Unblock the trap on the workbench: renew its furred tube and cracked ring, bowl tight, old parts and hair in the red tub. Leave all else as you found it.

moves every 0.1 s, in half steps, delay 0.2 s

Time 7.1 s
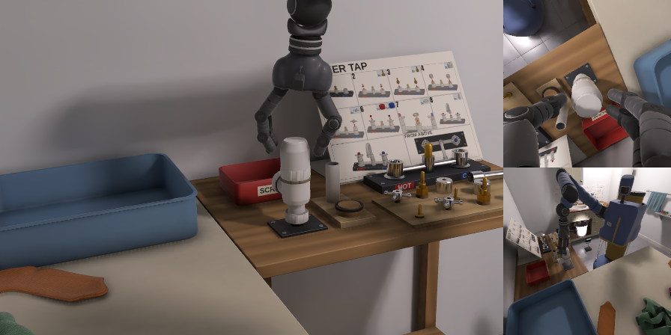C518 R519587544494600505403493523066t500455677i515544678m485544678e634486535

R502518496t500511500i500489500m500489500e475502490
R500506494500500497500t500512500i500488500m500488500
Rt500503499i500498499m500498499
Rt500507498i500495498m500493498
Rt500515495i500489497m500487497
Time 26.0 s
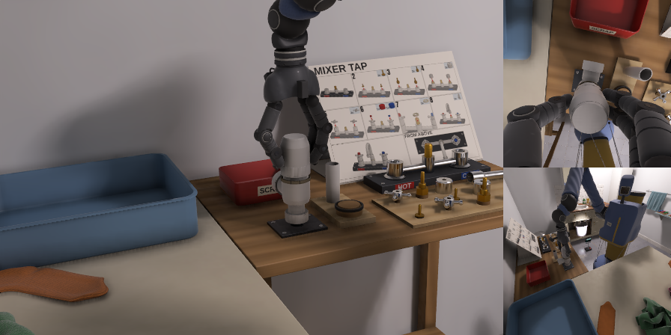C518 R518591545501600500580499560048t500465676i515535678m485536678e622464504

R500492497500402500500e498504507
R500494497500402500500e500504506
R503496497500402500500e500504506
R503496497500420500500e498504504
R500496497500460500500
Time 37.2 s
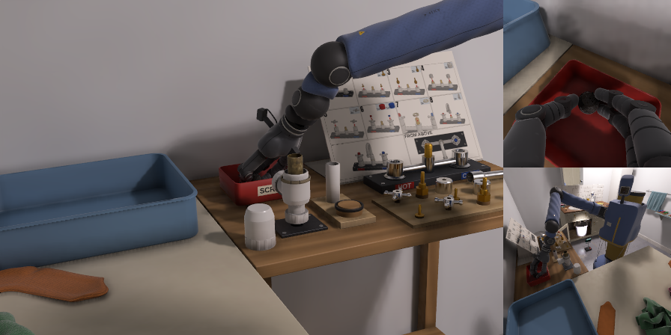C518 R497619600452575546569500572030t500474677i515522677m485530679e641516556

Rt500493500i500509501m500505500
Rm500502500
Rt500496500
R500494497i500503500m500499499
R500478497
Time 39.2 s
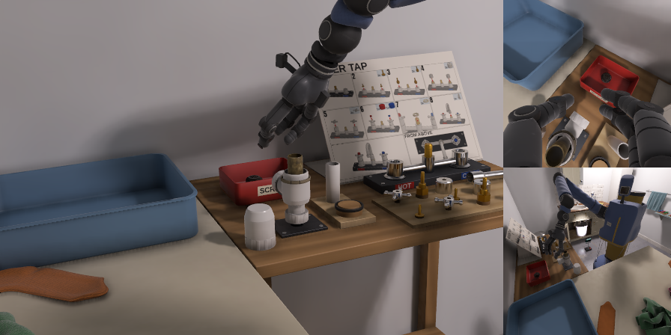C518 R512585561457583535562499579045t500466677i515533678m485533678e655488543

R521492433488494486500
R514500456491496489500
R509504476
R502500490
R499498496499500498500
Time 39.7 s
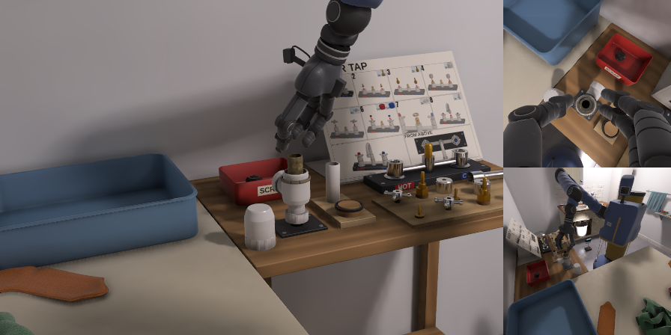C518 R518582544465590525558500581045t500466677i515533678m485533678e654484540

hold
hold
hold
R502516499502500499500t500501499
R504532499t500505499i500497500m500498500
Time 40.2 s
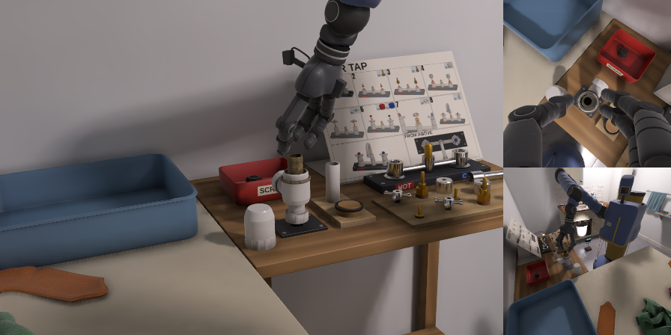C518 R518583544465591524558501581045t500466677i515533678m485533678e654484540

R502538499t500503500m500497500
R500532497t500502500i500498500m500499500
R500520497t500505499i500496499m500496499
R500506497t500507500i500493500m500494500
Rt500511500i500489500m500489500
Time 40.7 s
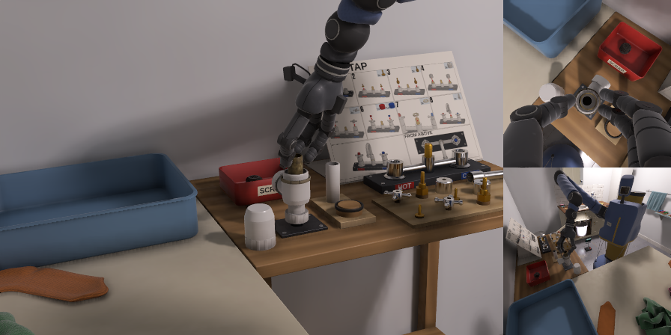C518 R519591544466591525558500581039t500469676i515531678m485531678e652488543

Rt500510501i500489501m500490501
Rt500504500i500496500m500490500
Rt500501500m500500499
Rt500505497i500497498m500498498
Rt500509496i500495498m500497498
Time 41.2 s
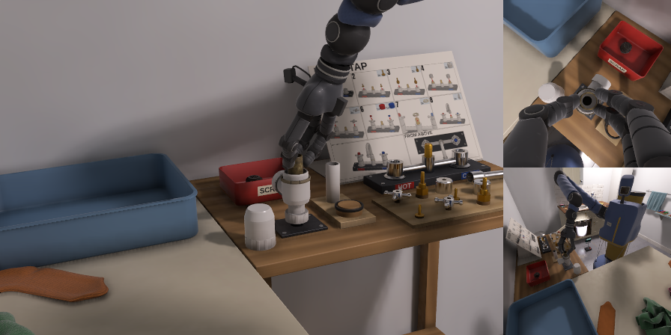C518 R519591544466591525558500581023t500477677i515522678m485521679e652488543

R500494497t500507497
R500476497m500495499e505490493
R499454496t500506498i500494498e508480488
R500438494e510478484
R499434496e510478484
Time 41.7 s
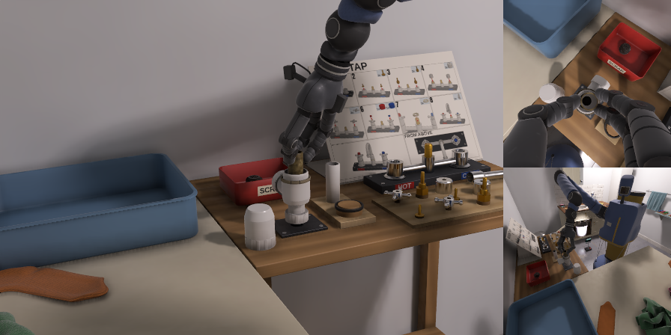C518 R519587544466591525558500581021t500479676i515522678m485522678e653486541

R499442498t500507498e509482486
R495452504501500502500i500494498m500495498e506486492
R489466518505502506500
R481478536512504511500m500494498
R471494555519504518500
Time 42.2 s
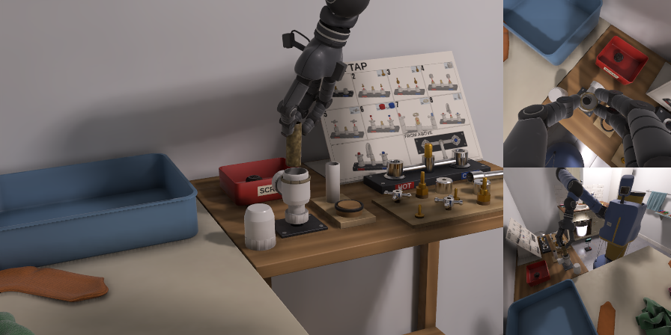C518 R518573546464590526559500581021t500479676i515522678m485522678e656480537

R463504570521506524500t500508497i500493498
R459516578521508527500t500509497m500494498
R459524584524508527500e498542531
R458532582524508527500e494546532
R458534579524506527500e491552535
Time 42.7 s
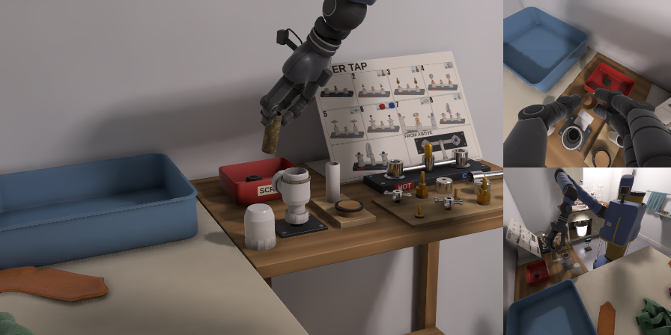C518 R508576565450575543563498577021t500479676i515522678m485522677e655487543

R461542577521506527500e489560539
R462548575520506525500e486564539
R466552567517504522500
R471554558516504518500
R481548536512504514500
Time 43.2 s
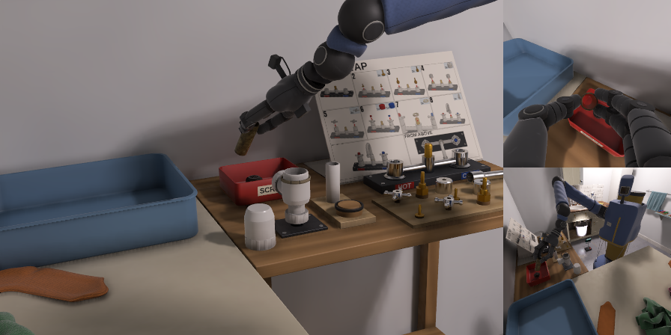C518 R497587586439555557568499573020t500479676i515522678m485522677e652501551

R490536516508502509500
R495518504
hold
hold
R500498497
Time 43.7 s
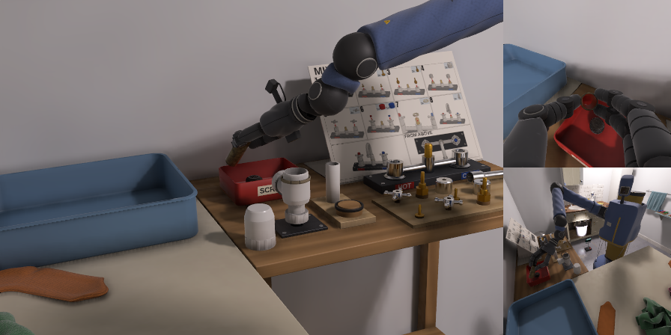C518 R494595592436547561569500572020t500479676i515522678m485522677e649508554

hold
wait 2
R500516497
R500536497
R499546498
R499542498
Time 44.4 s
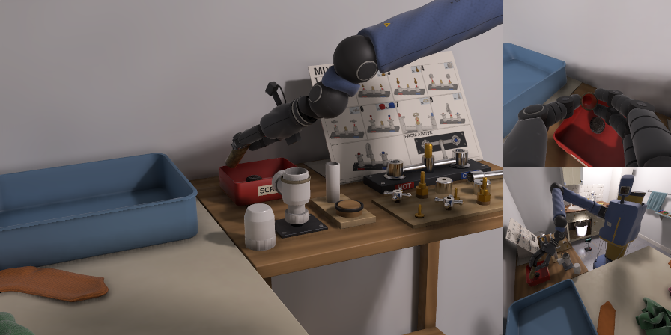C518 R494599592436547561569500572020t500479676i515522678m485522677e648511555

R500536497
R502532496t500507498i500494499m500495499e494520508
R500520497t500502499i500498499m500498499e497512505
Rt500499500i500501500m500501500e497508503
R499500496t500498500i500502500m500502500
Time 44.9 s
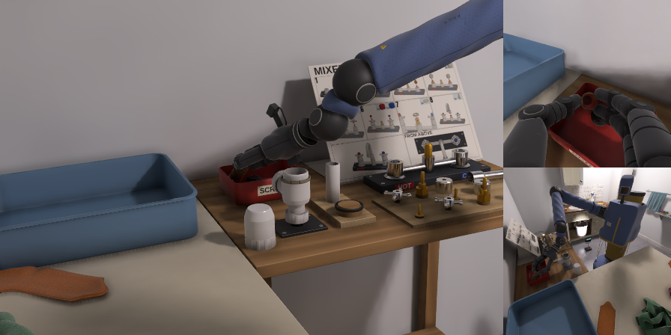C518 R494609592436547561569500572021t500479676i515522678m485522678e646515557

Rt500497500i500503500m500504500
Rt500496500i500504500m500505500
Rt500490500i500509500m500509500
Rm500506500
R500492497t500493500m500504500
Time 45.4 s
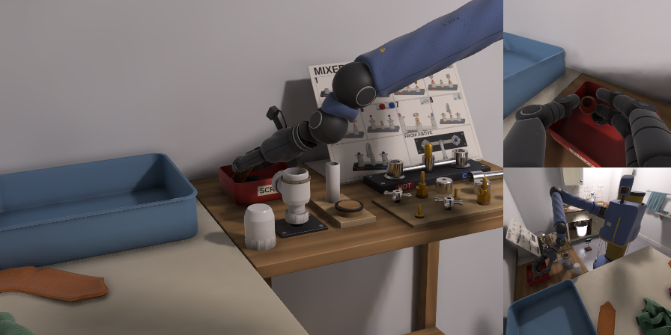C518 R494609592436547561569500572032t500473676i515527678m485528678e646515557

R500472497i500502500
R500448497t500496500i500504500m500504500
R502440496497500500500t500488500i500512500m500512500
R503446492496500498500t500486500i500514500m500514500
R510454478492500491500e508468485
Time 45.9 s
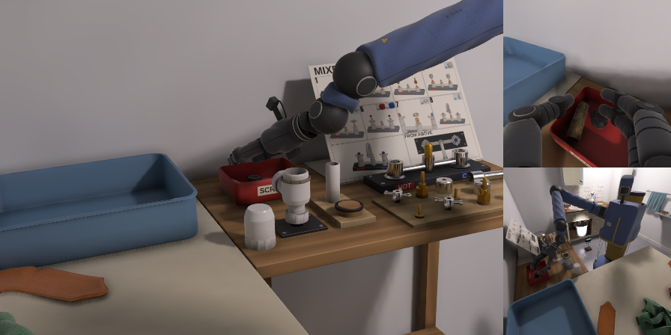C518 R494600592436548560569500572056t500460677i515538678m485538678e648512556

R517456459485498483500e504456478
R527462437476498476500i500502500e500450473
R535470424469500468500
R538476419466500464500
R538484419463500461500
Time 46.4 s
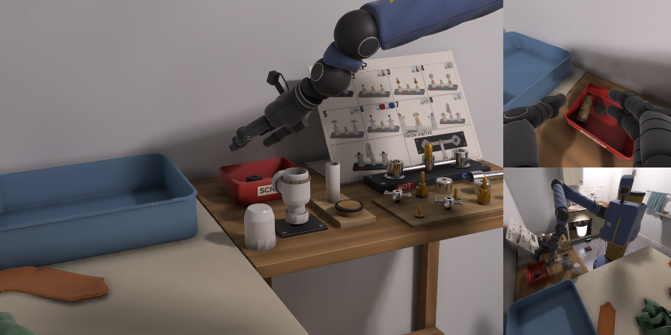C518 R500591580445566551568501573072t500452676i515546678m485546678e650499550

R536488423463500461500
R535492424464500459500
R535494424464500459500e445478468
R532496424464500459500e438482466
R532498430466500461500e434490470
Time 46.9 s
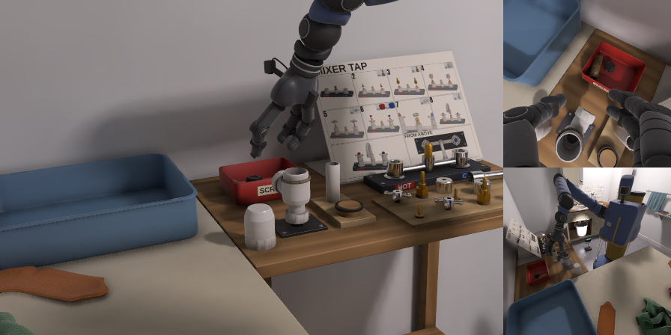C518 R511590560472593525568501573072t500452676i515546678m485546678e642491542

R527500437468500464500e432484461
R519500449475500471500e442476455
R514498464483500480500e456484464
R508498482491500489500
R503500495
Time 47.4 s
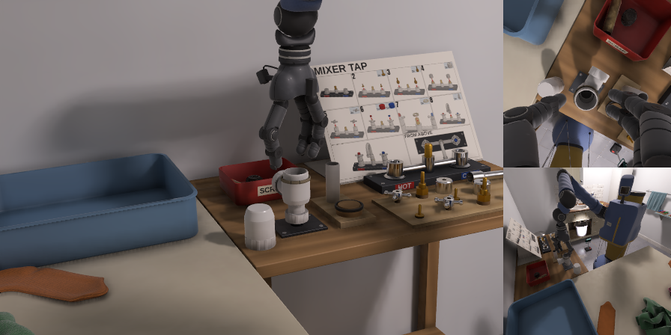C518 R518590545498600502568500573072t500452676i515546678m485546678e629485533

hold
hold
hold
R500512497t500503500i500497500m500497500
R502526499m500498500
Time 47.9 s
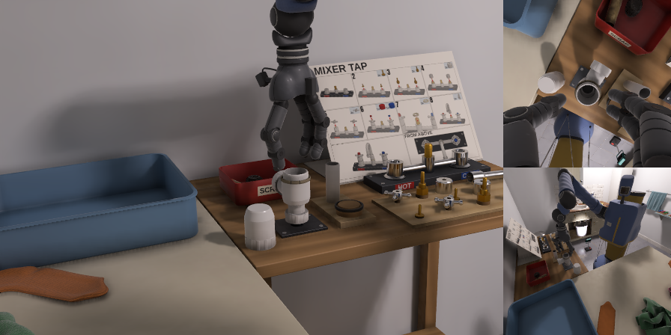C518 R518590544500600500568500573072t500452676i515546678m485546678e628485532

R502536499t500503500m500497500
R502536499t500503500i500497500m500497500
R500530497t500501500i500499500m500500501
R502522496t500504500i500497500m500498500
R500512497i500497500m500497500
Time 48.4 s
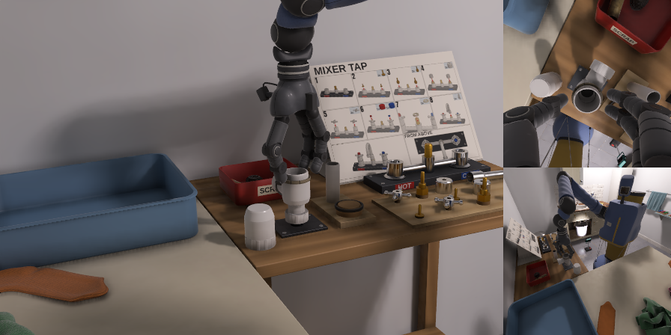C518 R518599545500600500568500573065t500456677i515543678m485543678e628490535

R500504497t500510500i500490500m500489500
Rt500503500i500497500m500497500
Rt500502500i500497500m500498500
Rt500501500m500499500
Rt500506499i500495499m500495499
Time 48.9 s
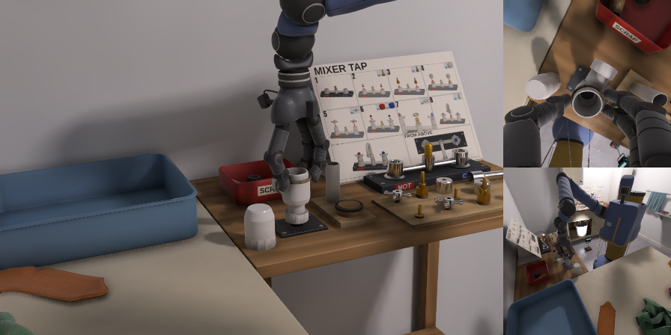C518 R519601544500600500568500573052t500462677i515537678m485536678e628491536

Rt500510498i500492499m500492499
Rt500511497i500491498m500492498
R500494497t500510498
R500478497t500510498i500491498
R499460498m500493499
R498454501503502500500
R498460507507504502500
R491470524515506508500
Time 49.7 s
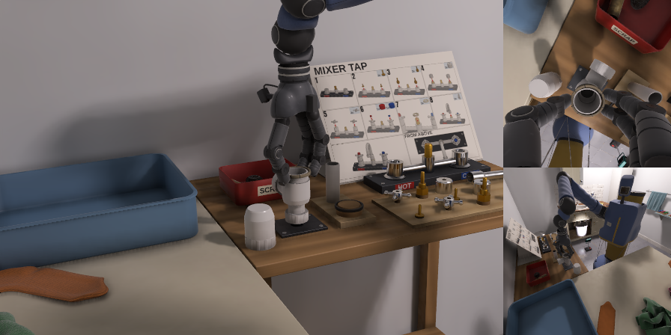C518 R518596545500600500568500573051t500463676i515536678m485535678e628488534

R487478540523508514500
R483486557530510519500
R480494568535512525500
R478502572538512528500e527502513
R477508574539514530500
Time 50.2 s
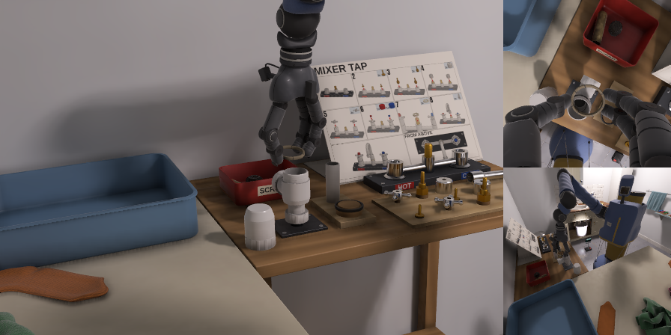C518 R515590556489598519574495567051t500463676i515536678m485535678e634485534

R475512572540514531500
R475520575540512531500
R477528576539512532500
R477534576538512531500e492554539
R478540569534510529500e490574549
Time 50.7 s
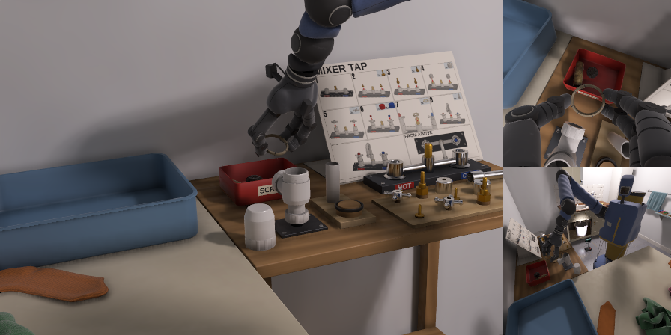C518 R508593577470580552583494556051t500463676i515536678m485535678e636489539

R481544557530508525500e486570542
R489540536520504517500
R493532517514502509500
R497516503
hold
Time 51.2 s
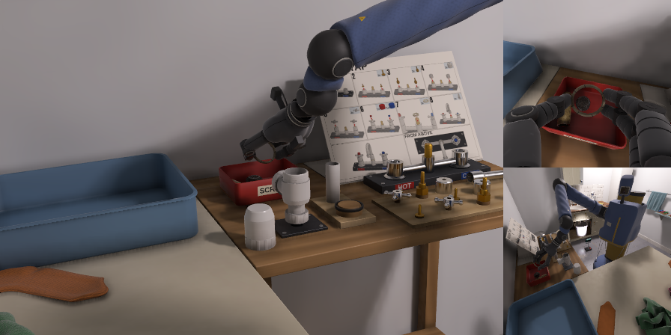C518 R504604593460558571587499549051t500463676i515536678m485535678e633502546

hold
hold
hold
R500512497e506530519
R502524496498500501500e509552532
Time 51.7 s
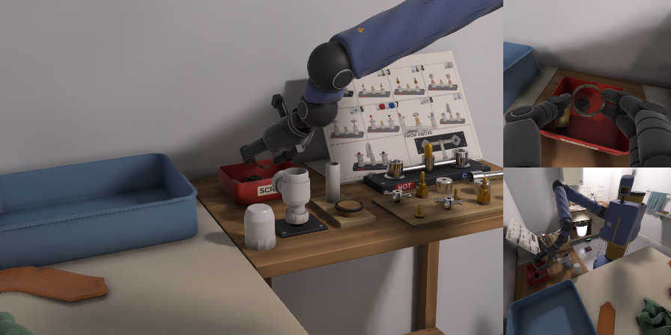C518 R504605594460556572587499549051t500463676i515536678m485535678e633503547

R502528499e505546527
R502520499t500508498i500494499m500495499e500528516
R499510496t500503500i500498500m500498500
R499504496t500499500i500501500m500501500
Rt500498500i500502500m500502500
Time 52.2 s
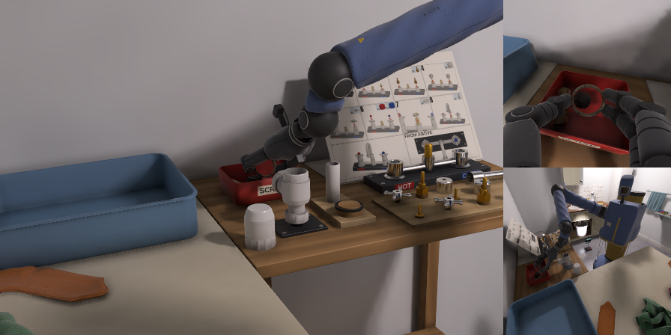C518 R504612594460557572587500549051t500463676i515537678m485536678e634511551

Rt500497500i500503500m500503500
Rt500496500i500504500m500504500
Rt500495500i500505500m500506500
hold
hold
